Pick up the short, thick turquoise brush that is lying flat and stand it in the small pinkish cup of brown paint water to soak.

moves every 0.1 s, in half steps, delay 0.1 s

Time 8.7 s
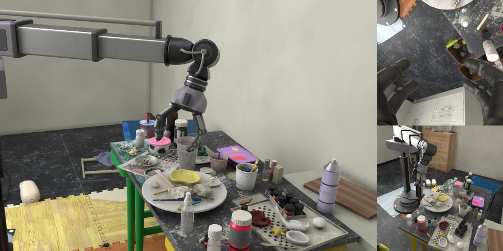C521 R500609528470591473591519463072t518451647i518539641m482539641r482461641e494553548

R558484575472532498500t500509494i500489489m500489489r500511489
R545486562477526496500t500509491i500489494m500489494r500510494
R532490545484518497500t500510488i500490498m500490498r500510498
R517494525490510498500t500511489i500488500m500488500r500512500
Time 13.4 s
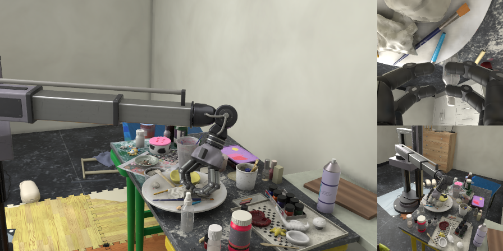C521 R510658540465586462582508443012t518486630i518514630m482514631r482486631e507605565

R500534500e498534499
R500546500e498542499
R500544500e500542500
R500532500e500532500
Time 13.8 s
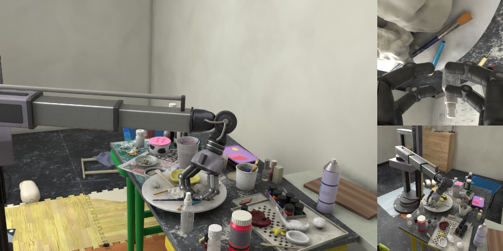C521 R510665540465586462582508443012t518486630i518514630m482514631r482486631e507613565

hold
hold
hold
Ri500500501
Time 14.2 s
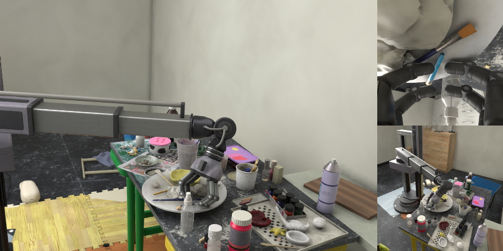C521 R510668540465586462582508443012t518486630i518514630m482514631r482486631e507615565

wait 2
Rt500504500i500496500m500496500r500504500
Rt500505500i500495500m500495500r500505500
Ri500495500m500495500r500505500
Rt500504500i500495500m500495500r500505500
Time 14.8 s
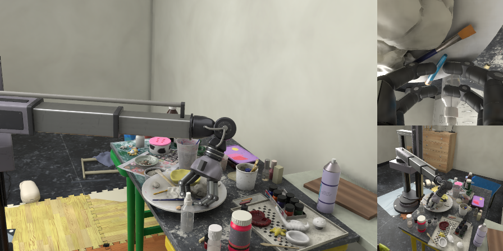C521 R510668540465586462582508443004t518490630i518510630m482510631r482490631e507615565

Rt500503500i500495500m500495500r500505500
Rt500499500i500499500m500495500r500505500
Rm500495500r500505500
Rt500502499i500496498m500497498r500503498
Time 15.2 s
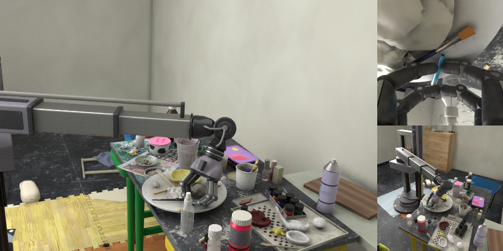C521 R510668540465586462582508443003t518490631i518509631m482507632r482494632e507615565

Rt500504498m500496496r500504496
Rt500503499i500496498m500497497r500503497
Rt500504498i500495497m500496497r500504497
hold
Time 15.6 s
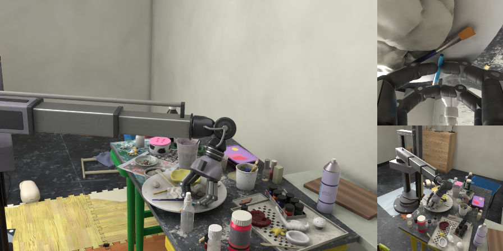C521 R510668540465586462582508443002t518490631i518509631m482506630r482494630e507615565

hold
R500498500
R500490500e500490500
R500478500t500503499i500496498m500497499r500503499e500478500
R500462500t500502499e500464500
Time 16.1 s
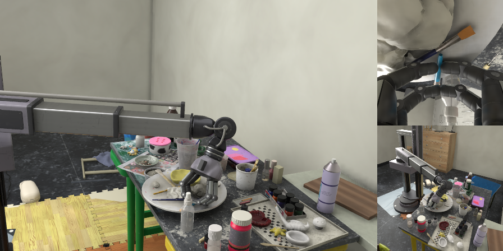C521 R510666540465586462582508443002t518491631i518509631m482506630r482494630e507613565

R500450500i500495498e502456501
R500440500m500497498r500503498e505452504
R500442500e505454504
R500444500e502454501
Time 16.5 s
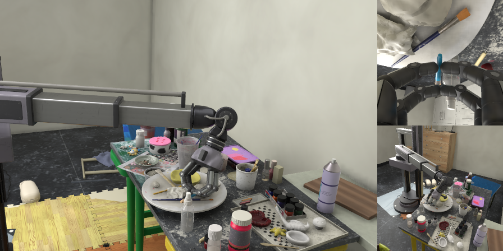C521 R510656540464585461582509443001t518491631i518508631m482506631r482494631e508603566

R500446500e500454500
R500444500e502454501
R500444500e502454501
R500446500e501454498
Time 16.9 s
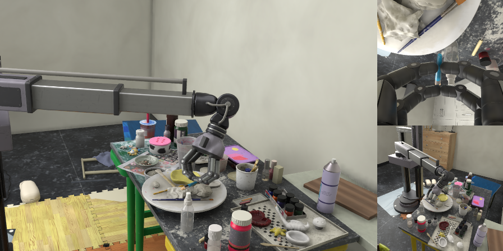C521 R510646540464585461582509443001t518491631i518508631m482506630r482494630e508593566

R501446498e501454498
R501446498e501454498
R500452500e497454497
R500464500e494460495
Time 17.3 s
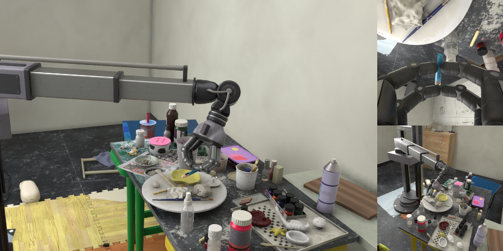C521 R510637540464585461582509443001t518491631i518508631m482506630r482494630e507583565

R500482500e495478496
hold
hold
hold
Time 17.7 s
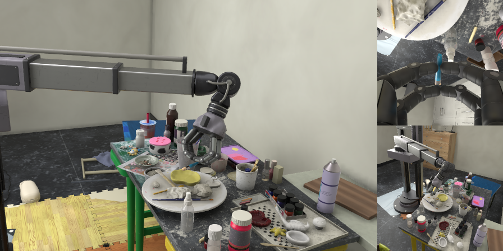C521 R510633540465586462582508443001t518491631i518508631m482506630r482494630e507581565

hold
R510508522508496497500
R519516546517492492500
R530522569524490487500
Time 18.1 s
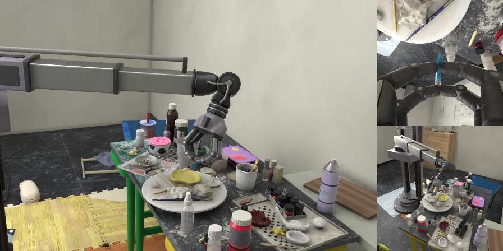C521 R512635545468588466584510446001t518491631i518508631m482506630r482494630e507581567

R535524582527488484500
R539524594532486484500
R537522598532486484500
R536518595532488484500
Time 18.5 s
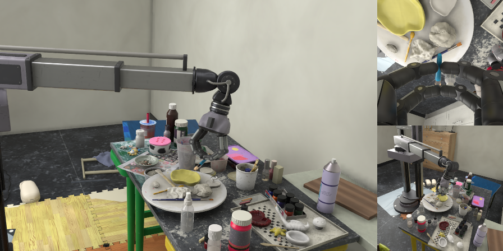C521 R520640564480597483589510456001t518491631i518508631m482506630r482494630e507580574

R534512599532490482500
R533508598530492483500t500503498m500496498r500504498
R530504599530492483500i500495497
R528500598532492484500
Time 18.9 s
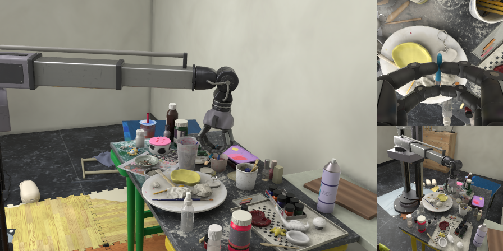C521 R527642585493600503593508464001t518491631i518508631m482506630r482494630e507580582

R525494599532492484500
R526490602532494484500
R524486597531496485500
R524482598531496485500
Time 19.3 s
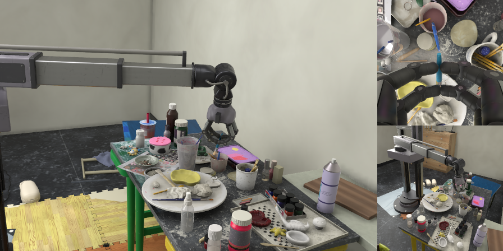C521 R533640606503597525595505470001t518491631i518508631m482506630r482494630e506580589

R520478597529496485500
R519476590529498485500
R516476577527498488500
R512478565522498490500
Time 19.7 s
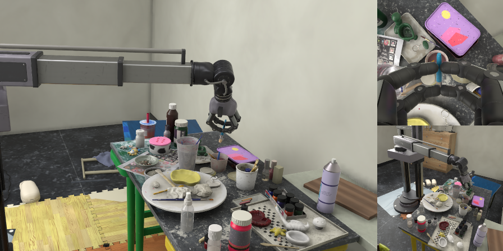C521 R537635626512589544596501472001t518491631i518508631m482506630r482494630e505580596

R509482548517500492500
R504488526i500496497m500497498r500503498
hold
hold
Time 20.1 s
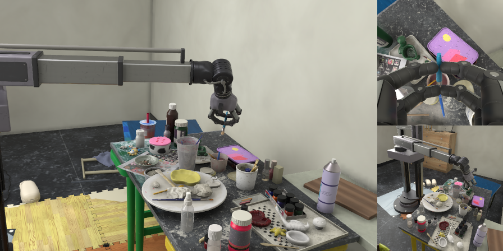C521 R538633633515585550596500472001t518491631i518508631m482506630r482494630e504580599

Rt500502499
R500500500500500500500
R500508500e501508498
R500520500e501520498
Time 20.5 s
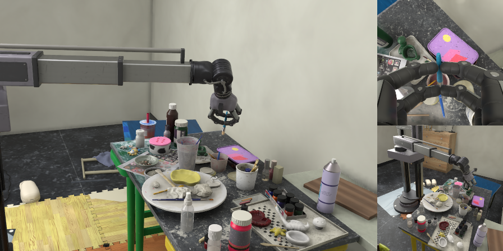C521 R538633633515585550596500472001t518491631i518508631m482506630r482494630e504581599

R501536498e502534501
R500550500e503542503
R500562500e504548506
R500560500e504548506
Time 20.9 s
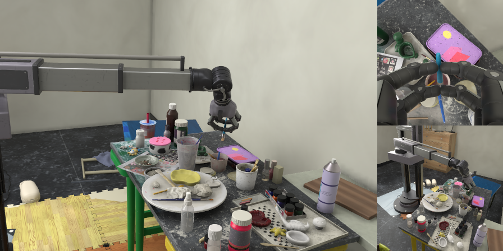C521 R538642632514586549596500472001t518491631i518508630m482506630r482494630e504589599

R500556500e503546503
R500554500e502546501
R500556500e502546501
R500554500e502546501
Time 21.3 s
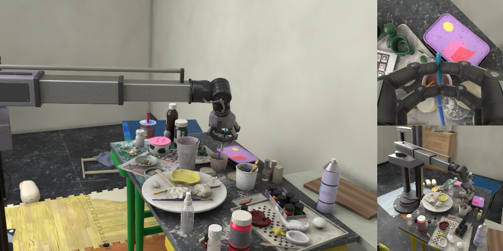C521 R538652632514586549596500472001t518491631i518508630m482506630r482494630e505599599

R500552500e502546501
R500552500e500546500
R500546500e500546496
R500532500e498536495
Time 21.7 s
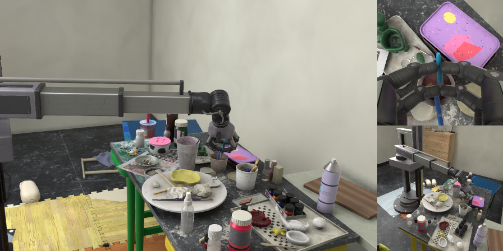C521 R538662632514586550596500472001t518491631i518508630m482506630r482494630e504609599

Re500518496
R500500500
hold
hold
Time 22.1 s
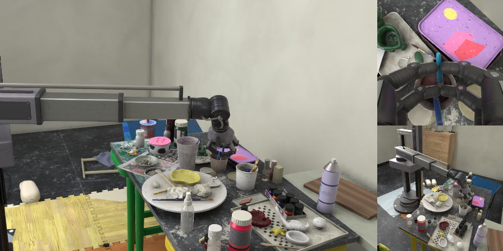C521 R538664632515585550596500472001t518491631i518508630m482506630r482494630e504611599

Ri500497499
Rt500501499i500498499m500499499r500501499
Rt500499500i500501500m500500501r500500501
Rm500501500r500499500
Rt500498500i500502500m500502500r500498500
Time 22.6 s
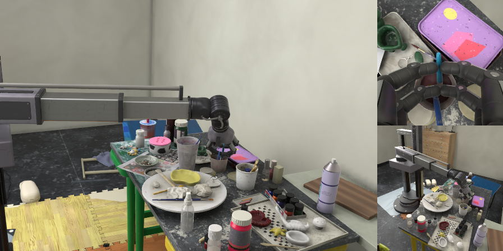C521 R538664632515585550596500472002t518490631i518508631m482507631r482493631e504611599

Rt500495500i500506500m500507499r500493499
Ri500506500m500507500r500493500
Rr500494500
hold
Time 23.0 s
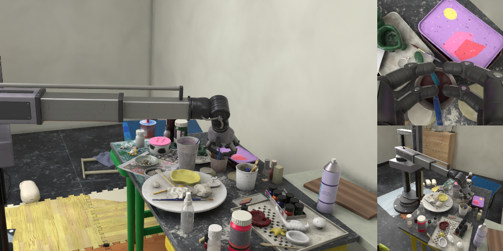C521 R538664632515585550596500472012t518486631i518513631m482513630r482487630e504611599

hold
Rm500501500
hold
hold
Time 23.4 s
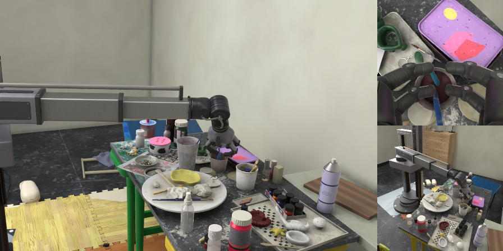C521 R538664632515585550596500472014t518485631i518515631m482515631r482485630e504611599

hold
R500492500e501492498
R500478500e501478498
R500460500e501464498
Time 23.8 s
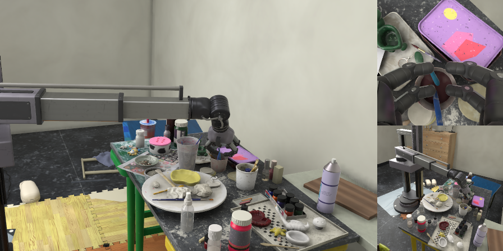C521 R538663632515585550596500472014t518485631i518515631m482515631r482485630e504609599

R500446500e500454496
R500438500e497452492
R500440500e499454493
R500442500e500454496
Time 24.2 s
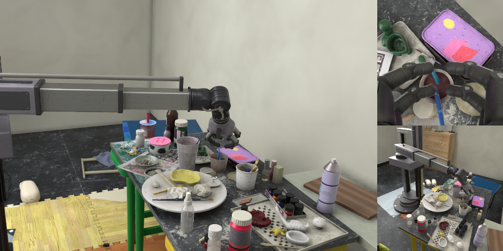C521 R538653632515584552596500472014t518485631i518515631m482515631r482485630e504600598

R500446500e500454500
R500448500e500454500
R500446500e500454500
R500448500e502454501
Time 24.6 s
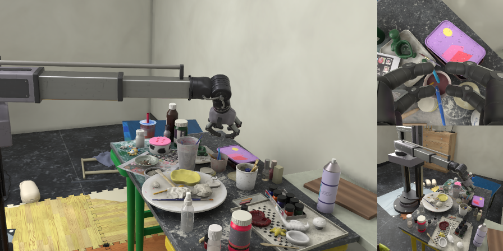C521 R538643632515584552596500472014t518485631i518515631m482515631r482485630e504589598

R500460500e502456505
hold
hold
R500502500
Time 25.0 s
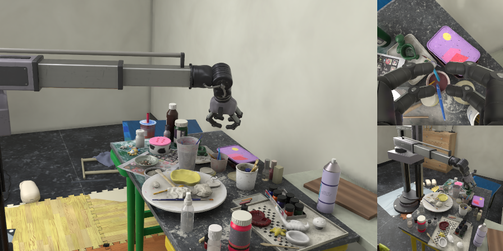C521 R538636632515585550596500472014t518485631i518515631m482515631r482485630e504584599

hold
hold
hold
hold
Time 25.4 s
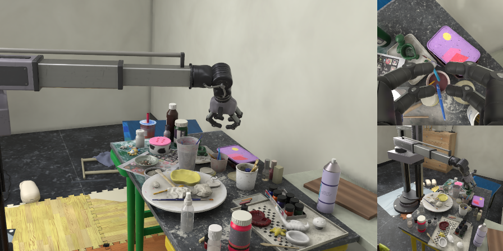C521 R538636632515585550596500472014t518485631i518515631m482515631r482485630e504584599

hold
hold
hold
hold
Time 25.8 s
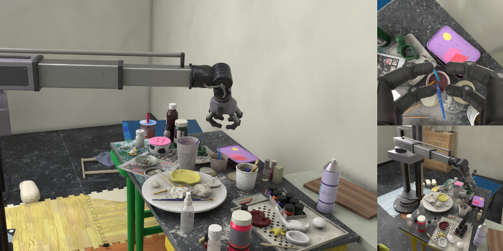C521 R538636632515585550596500472014t518485631i518515631m482515631r482485630e504584599

hold
hold
hold
hold
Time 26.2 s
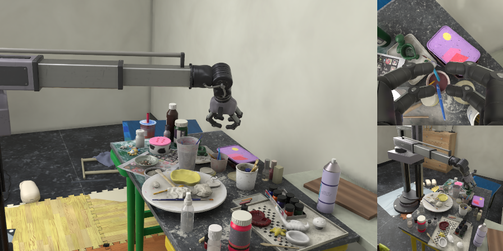C521 R538636632515585550596500472014t518485631i518515631m482515631r482485630e504584599

done
